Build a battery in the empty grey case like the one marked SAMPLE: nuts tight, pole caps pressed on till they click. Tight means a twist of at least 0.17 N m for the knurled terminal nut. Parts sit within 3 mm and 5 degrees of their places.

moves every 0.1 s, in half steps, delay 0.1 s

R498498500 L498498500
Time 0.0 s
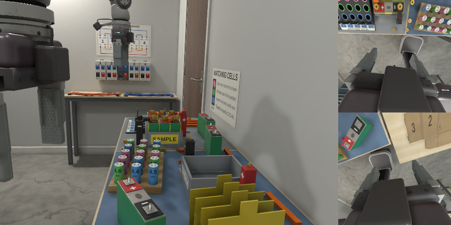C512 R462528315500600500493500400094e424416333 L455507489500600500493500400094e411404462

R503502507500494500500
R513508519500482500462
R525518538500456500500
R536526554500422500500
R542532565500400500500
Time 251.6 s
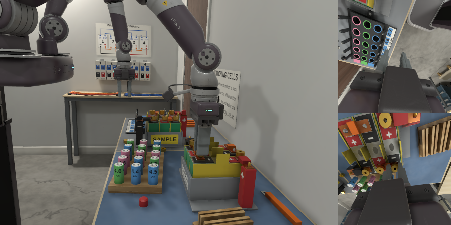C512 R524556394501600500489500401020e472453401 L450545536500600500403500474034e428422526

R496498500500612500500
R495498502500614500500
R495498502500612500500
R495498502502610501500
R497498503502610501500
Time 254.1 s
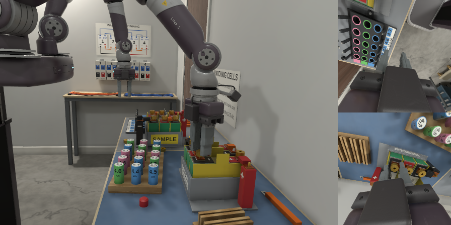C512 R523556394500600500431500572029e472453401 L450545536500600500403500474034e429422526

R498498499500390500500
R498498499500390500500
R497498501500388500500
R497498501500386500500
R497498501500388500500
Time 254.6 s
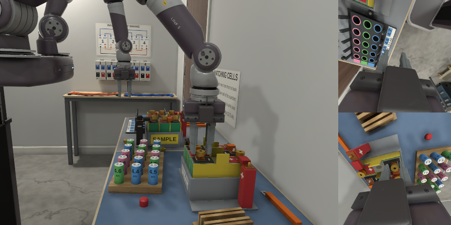C512 R523556394500600500403500476029e472453401 L450545536500600500403500474034e429422526

R498498499500388500500
R498498499500388500500
R498498499500388500500
R497498501500386500500
R497498501500386500500
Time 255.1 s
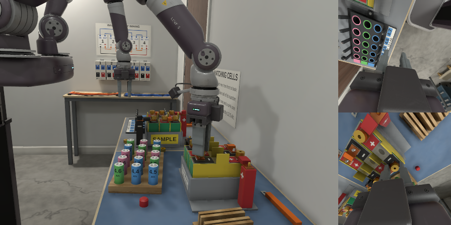C512 R523556394500600500474500403029e472453401 L450545536500600500403500474034e429422526

R498498499500390500500
R498498499500388500500
R498498499500388500500
R497498501500388500500
R497498501500388500500
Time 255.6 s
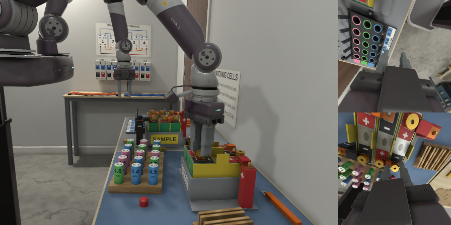C512 R523556394500600500571500429029e472453401 L450545536500600500403500474034e429422526

R498498499500386500500
R498498499501386498500
R498498499501388498500
R497498501498388499500
R497498501498388499500
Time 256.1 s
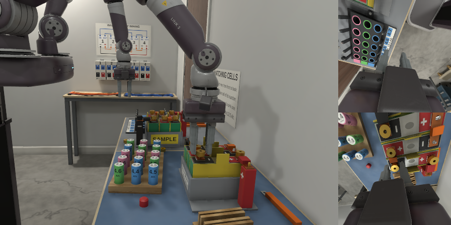C512 R523556394500600500596500527029e472453401 L450545536500600500403500474034e429422526

R497500501500388500500
R498500499500396500472
R498498499500436500500
R498498499500478500500
hold
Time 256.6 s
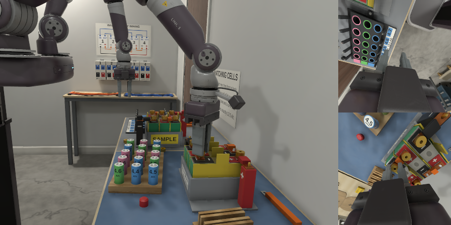C512 R523556394500600500555500584020e472453401 L450545536500600500403500474034e429422526

R497498501501508498500
R497498501501548498500
R497498501500590500500
R497498501500608500500
R498498499500610500500
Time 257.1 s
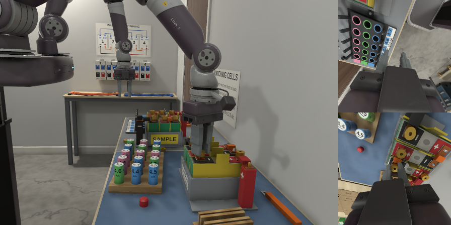C512 R523556394500600500591500542020e472453401 L450545536500600500403500474034e429422526

R498498499500612500500
R498498499500614500500
R497498501500614500500
R497498501500612500500
R497498501500612500500
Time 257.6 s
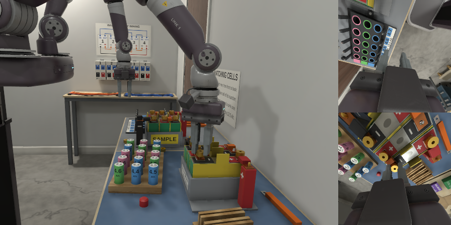C512 R523556394500600500581500442020e472453401 L450545536500600500403500474034e428422526

R497498501500612500500
R496498500500612500500
R496498500500612500500
R496498500500612500500
R496498500500612500500
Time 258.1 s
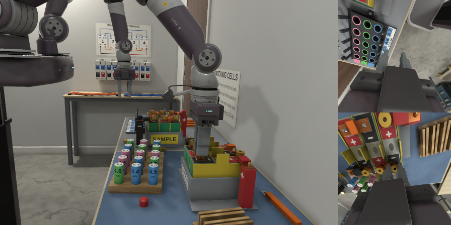C512 R524556394500600500490500400020e472453401 L450545536500600500403500474034e428422526

R497498501500614500500
R497498501500612500500
R497498501500610500500
R497498501500614500500
R497498501500614500500
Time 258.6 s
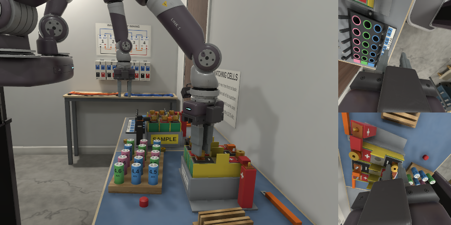C512 R523556393500600500408500460020e472453401 L450545536500600500403500474034e428422526

R497498501500612500500
R497498501500612500500
R497498501500612500500
R497498501500610500500
R497498501500612500500
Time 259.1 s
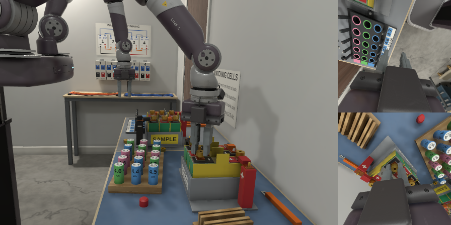C512 R523556393500600500421500561020e472453401 L450545536500600500403500474034e429422526

R497498501500612500500
R497498501500604500500
R497498501500566500500
hold
hold
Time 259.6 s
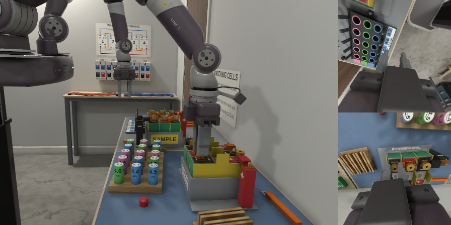C512 R523556394500600500479500598020e472453401 L450545536500600500403500474034e429422526

R497498501500500500500
R497498501500500500510
R497498501500500500509
hold
hold
R500498500500492500500
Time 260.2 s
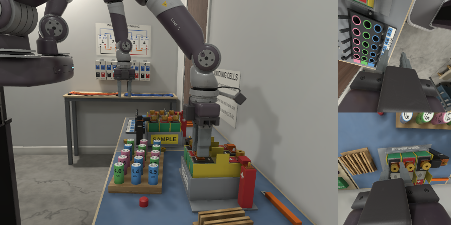C512 R523556394500600500480500598029e472453401 L450545536500600500403500474034e429422526

R500498500500454500500
R498498499500412500500
R497498501500392500500
R497496501500388500500
R498496499500386500500
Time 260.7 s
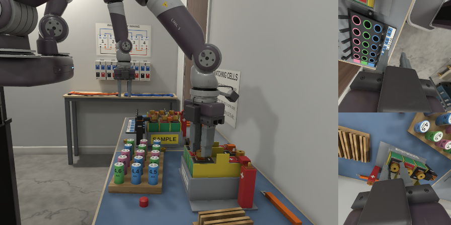C512 R523556394500600500424500565029e472453401 L450545536500600500403500474034e429422526

R498498499500388500500
R498498499500388500500
R497498501502386501500
R497498501502386501500
R498498499500388500500
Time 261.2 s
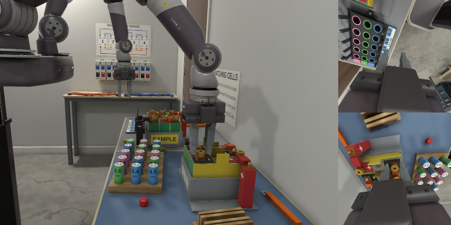C512 R523556394500600500406500465029e472453401 L450545536500600500403500474034e429422526

R498498499500388500500
R497498501500390500500
R497498501500390500500
R498498499500388500500
R498498499500388500500
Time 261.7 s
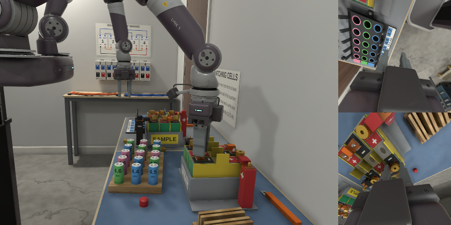C512 R523556394500600500484500401029e472453401 L450545536500600500403500474034e429422526

R498498499500388500500
R497496501500386500500
R497496501500386500500
R497498501500388500500
R498498499500388500500
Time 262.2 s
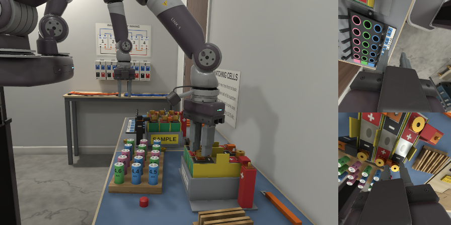C512 R523556394500600500578500438029e472453401 L450545536500600500403500474034e429422526

R498498499501388498500
R498498499501390498500
R498498499500388500500
R498498499500386500500
R497498501500388500500
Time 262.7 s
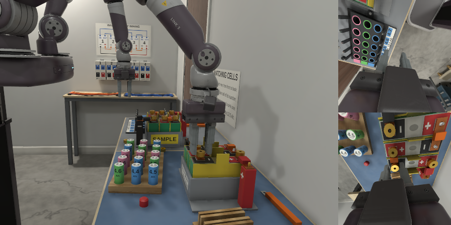C512 R523556394500600500593500537029e472453401 L450545536500600500403500474034e429422526

R497498501500396500472
R497498501500436500500
hold
hold
R498498499501508498500
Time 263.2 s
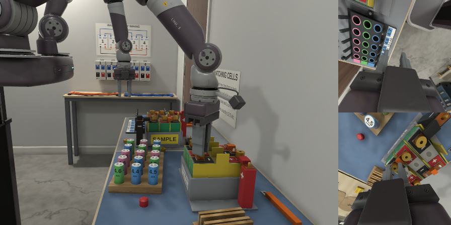C512 R523556394500600500555500584020e472453401 L450545536500600500403500474034e429422526

R498498499501546498500
R498498499500588500500
R498498499500610500500
R498498499500614500500
R498498499500614500500
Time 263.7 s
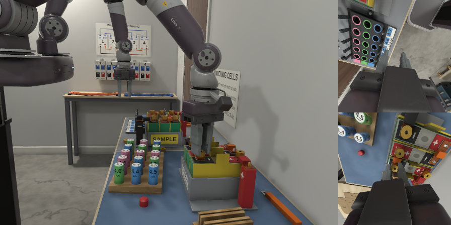C512 R523556394500600500595500532020e472453401 L450545536500600500403500474034e428422526

R498498499500610500500
R498498499500612500500
R497498501500612500500
R497498501500610500500
R496498500500614500500
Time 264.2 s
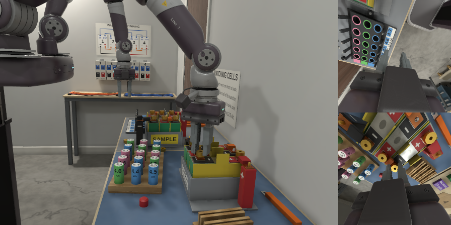C512 R524556394501600500575500434020e472453401 L450545536500600500403500474034e428422526

R496498500500612500500
R496498500500612500500
R496498500500612500500
R496498500502612501500
R496498500502612501500
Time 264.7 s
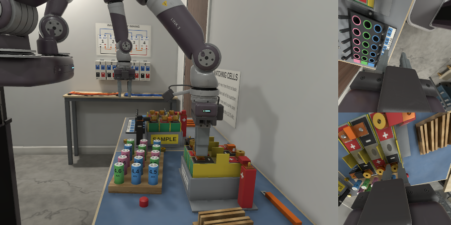C512 R524556394501600500479500402020e472453401 L450545536500600500403500474034e428422526

R497498501500614500500
R497498501500614500500
R497498501502612501500
R497498501500610500500
R497498501500610500500
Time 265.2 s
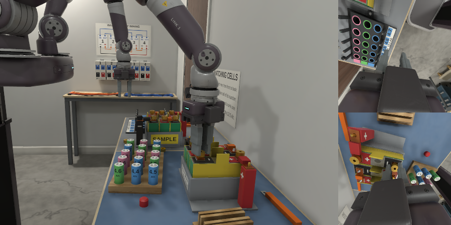C512 R523556393500600500404500471020e472453401 L450545536500600500403500474034e428422526

R497498501500612500500
R497498501500614500500
R497498501500612500500
R497498501500612500500
R497498501500612500500
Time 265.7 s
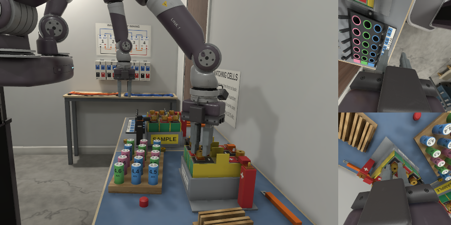C512 R523556393500600500427500569020e472453401 L450545536500600500403500474034e429422526

R497498501500604500500
R499498502500566500500
hold
hold
R499498502500500500500
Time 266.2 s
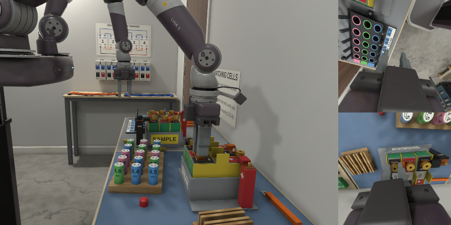C512 R523556394500600500480500598020e472453401 L450545536500600500403500474034e429422526

hold
R497498501500500500510
R497498501500500500509
hold
hold
R498498499500492500500
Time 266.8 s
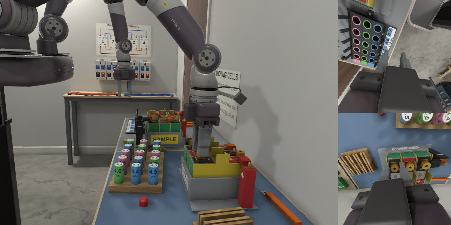C512 R523556394500600500480500598029e472453401 L450545536500600500403500474034e429422526

R498498499500452500500
R498498499501410498500
R497498501501392498500
R497498501500388500500
R498496499500388500500
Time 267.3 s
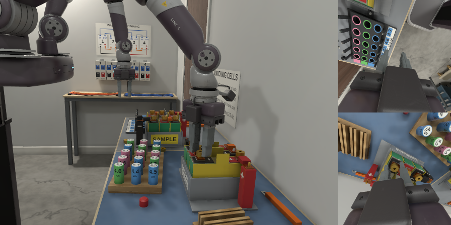C512 R523556394500600500417500556029e472453401 L450545536500600500403500474034e429422526

R498496499500388500500
R498498499500388500500
R497498501500388500500
R497498501500388500500
R498498499500388500500
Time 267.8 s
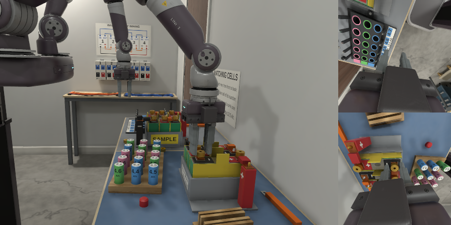C512 R523556394500600500410500456029e472453401 L450545536500600500403500474034e429422526

R498498499500388500500
R498498499500388500500
R497498501500388500500
R497498501500388500500
R497498501500388500500
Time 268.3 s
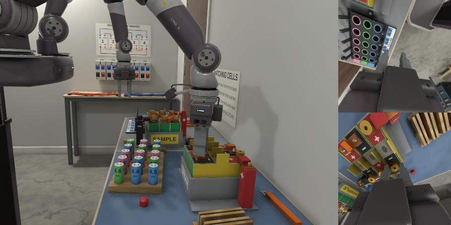C512 R523556394500600500494500400029e472453401 L450545536500600500403500474034e429422526

R498498499500388500500
R498498499500388500500
R498496499500388500500
R497496501500388500500
R499498502500390500500
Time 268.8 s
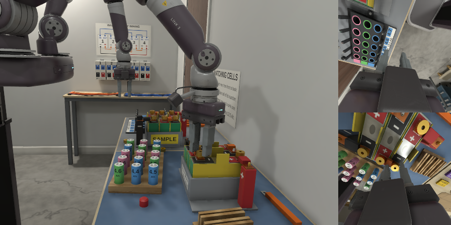C512 R523556394500600500584500446029e472453401 L450545536500600500403500474034e429422526

R498498499500388500500
R498498499501388498500
R498498499501388498500
R497498501500388500500
R497498501500390500500
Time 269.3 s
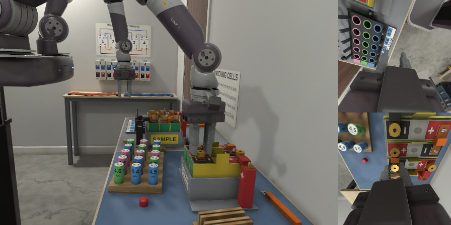C512 R523556394500600500589500546029e472453401 L450545536500600500403500474034e429422526

R498498499500394500472
R498498499501434498500
R498498499501478498500
hold
R497498501500508500500
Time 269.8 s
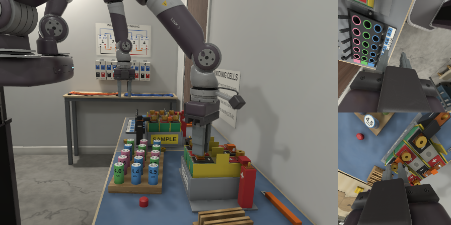C512 R523556394500600500555500584020e472453401 L450545536500600500403500474034e429422526

R497498501500546500500
R497498501500586500500
R497498501500604500500
R498498499500608500500
R498498499500608500500
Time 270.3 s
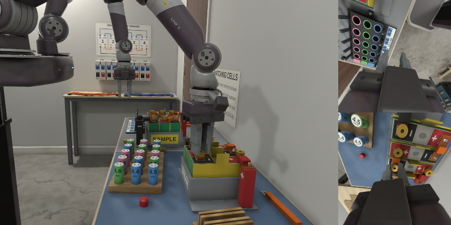C512 R523556394500600500597500525019e472453401 L450545536500600500403500474034e429422526

R497498501500608500500
R497498501500608500500
R497498501500610500500
R497498501500606500500
R497498501500606500500
